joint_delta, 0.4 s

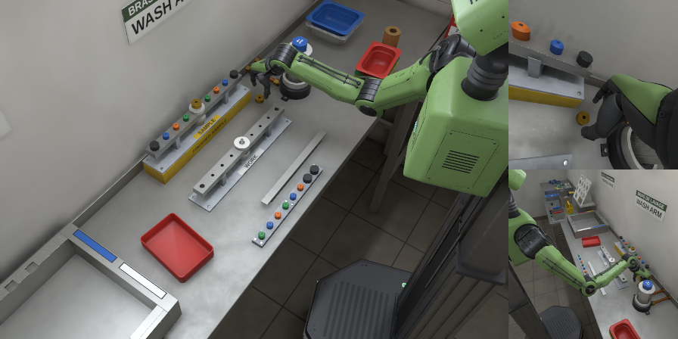R joints 24 23 80 -75 37, 592 -393 58, -1 0 -100, 75 -66 -1, 38, tips 15 10 124, 15 82 125, 6 44 74, -10 40 66. Torso joints 776. Base. Camera 256 791 1183, 18 -59 -79, -95 -30 1

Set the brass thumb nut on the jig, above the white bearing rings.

R493496476536498488t500510500i500488500m500500498r500500500 B500500500
